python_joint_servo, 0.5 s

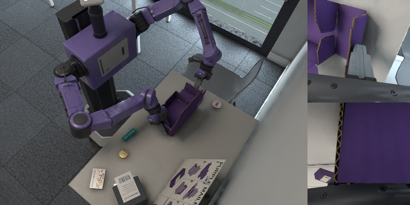R joints 95 31 77 113 -104 -95 114, 547 -65 25, 66 -7 -75, -4 99 -13, 25. L joints 135 53 35 102 -24 -67 42, 506 229 58, 3 -44 -90, -5 89 -44, 0. Torso joints 615. Base. Camera 868 -527 1230, -34 39 -86, 74 68 1
right.servo_j([1.660, 0.539, 1.339, 1.968, -1.810, -1.666, 1.982])
right.gripper.move(0.025)
left.servo_j([2.358, 0.932, 0.611, 1.784, -0.415, -1.167, 0.741])
left.gripper.move(0.000)
torso.move(0.615)
base.move(0.000, 0.000, 0.000)

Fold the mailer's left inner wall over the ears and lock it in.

right.servo_j([1.642, 0.530, 1.317, 1.962, -1.864, -1.661, 2.008])
left.servo_j([2.222, 1.064, 0.717, 1.755, -0.285, -1.134, 0.557])
left.gripper.move(0.043)
torso.move(0.614)
